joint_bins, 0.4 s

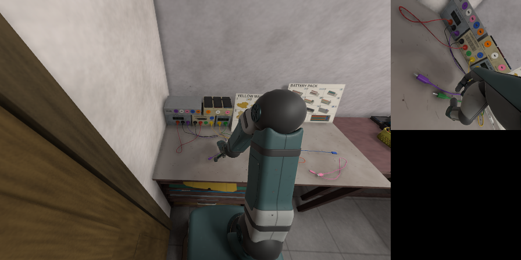R joints -3 27 138 -24 -16, 490 25 36, 5 -17 -98, 96 27 1, 9, tips 17 30 106, 18 64 108, 6 44 74. Torso joints 626. Base. Camera 19 176 757, 68 3 -74, 4 -100 0

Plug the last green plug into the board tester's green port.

126 136 127 121 129 34 128 126 128 127 129 128 128 128 128 128 128 128 128
